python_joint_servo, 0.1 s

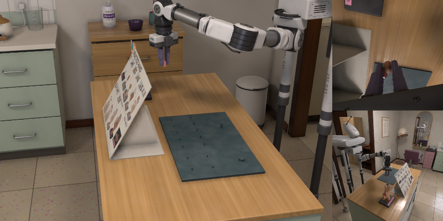R joints -35 102 80 97 -103 -98 12, 736 -127 211, -1 1 -100, -97 -25 1, 16. Torso joints 668. Base. Camera 1308 1527 825, -30 -85 -43, -94 33 0
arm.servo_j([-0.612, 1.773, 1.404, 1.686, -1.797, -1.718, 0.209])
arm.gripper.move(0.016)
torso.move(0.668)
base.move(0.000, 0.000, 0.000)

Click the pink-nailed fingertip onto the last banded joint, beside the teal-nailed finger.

arm.servo_j([-0.427, 1.785, 1.409, 1.497, -1.772, -1.747, 0.524])
arm.gripper.move(0.000)
torso.move(0.669)
